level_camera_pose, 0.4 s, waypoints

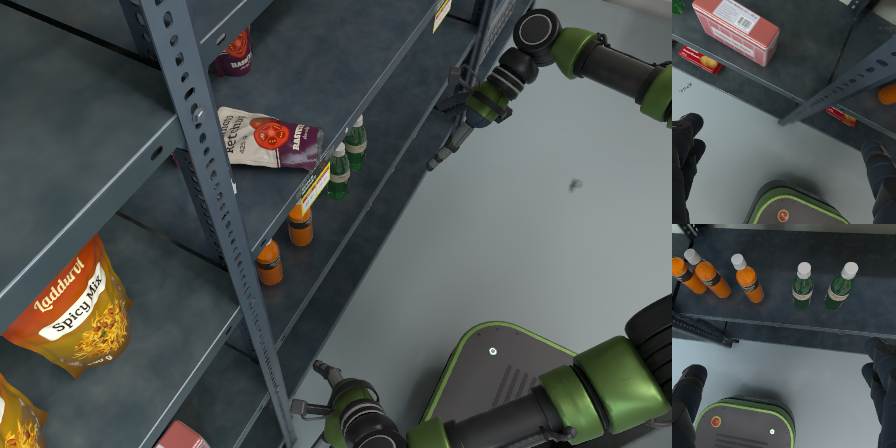R 196 790 718, -51 85 13, 29 3 96, 126, tips 0 -75 146, 12 74 147, -12 74 147. L -36 860 222, -47 86 19, 15 -13 98, 126, tips 0 75 145, 12 -74 147, -12 -74 147. Camera 1665, 0 84 55, 100 0 0
R549698429449585513529503596126t500500500i500500500m500500500 L491715305453586519515487598126t500500500i500500500m500500500

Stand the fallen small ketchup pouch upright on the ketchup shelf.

R521671413442580514527502596126 L491715306
